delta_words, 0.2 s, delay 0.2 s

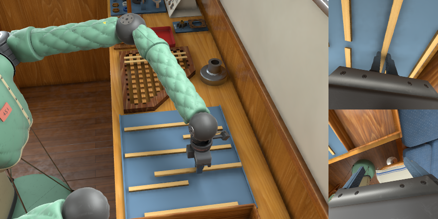R -146 798 329, 0 100 0, 2 0 -100, 110. L 120 982 715, 1 100 0, 14 0 -99, 15. Base. Camera 1871, 0 70 71, 100 0 0

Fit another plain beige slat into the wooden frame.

R up 1 away 1 L left 18 up 32 away 75 tipaway 0 close 15 B500500500
